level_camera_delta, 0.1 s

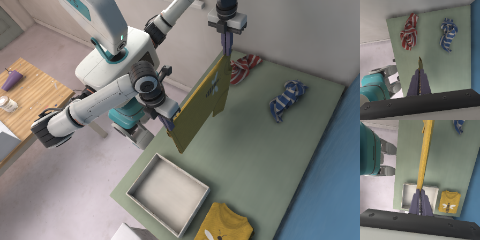R -165 636 352, 0 100 0, 81 0 -59, 4. L 67 636 668, 0 100 0, 81 0 -59, 4. Base. Camera 1004, -17 85 50, 98 20 0

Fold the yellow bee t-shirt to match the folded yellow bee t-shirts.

R500501500500500500501 L500500500500500500499 B500500500
